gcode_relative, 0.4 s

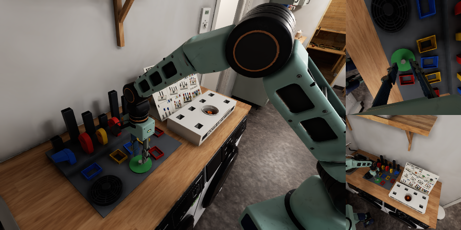R 421 389 66, 0 -1 -100, 82 57 -1, 40. Base. Camera -52 450 604, 76 -29 -58, -29 -95 9

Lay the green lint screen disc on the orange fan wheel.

G91 G1 X-0.5 Y0.2 Z-9.3 A0.0 B-0.2 C-0.3 S39.8
